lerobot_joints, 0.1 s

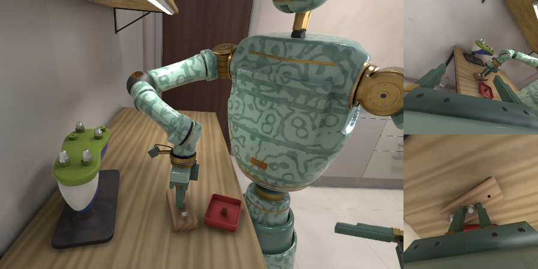R joints 79 31 -96 112 -141 98 105, 401 -100 48, 1 1 -100, -79 -61 -1, 28. L joints 4 66 -5 101 -51 64 -82, 457 302 202, 39 -91 -15, -81 -42 40, 110. Torso joints 318. Base. Camera 780 278 497, -70 -59 -41, -67 74 8
{"right_j1.pos": 79.5, "right_j2.pos": 31.3, "right_j3.pos": -95.6, "right_j4.pos": 111.5, "right_j5.pos": -140.6, "right_j6.pos": 98.1, "right_j7.pos": 104.6, "right_grip.pos": 25, "left_j1.pos": 3.8, "left_j2.pos": 65.5, "left_j3.pos": -4.8, "left_j4.pos": 101.0, "left_j5.pos": -51.1, "left_j6.pos": 63.7, "left_j7.pos": -81.6, "left_grip.pos": 100, "t1.pos": 318.3, "forward.pos": 0.0, "left.pos": 0.0, "turn_left.pos": 0.0}

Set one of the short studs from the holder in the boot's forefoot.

{"right_j1.pos": 79.1, "right_j2.pos": 31.1, "right_j3.pos": -95.7, "right_j4.pos": 111.1, "right_j5.pos": -140.8, "right_j6.pos": 97.8, "right_j7.pos": 104.5, "right_grip.pos": 20, "left_j1.pos": 3.8, "left_j2.pos": 65.5, "left_j3.pos": -4.8, "left_j4.pos": 101.0, "left_j5.pos": -51.1, "left_j6.pos": 63.7, "left_j7.pos": -81.6, "left_grip.pos": 100, "t1.pos": 318.3, "forward.pos": 0.0, "left.pos": 0.0, "turn_left.pos": 0.0}
